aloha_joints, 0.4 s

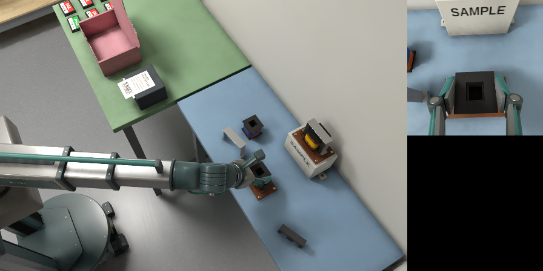R joints 34 91 104 127 30 -53 137, 788 -389 66, 72 -1 -69, -1 -100 0, 50. Torso joints 573. Camera 477 -678 1060, 20 43 -88, 87 -49 -4
[0.593, 1.586, 0.104, 0.127, 0.515, -0.933, 2.387, 0.53, 0.573]

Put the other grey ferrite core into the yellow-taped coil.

[0.595, 1.586, 0.105, 0.128, 0.521, -0.937, 2.377, 0.83, 0.573]
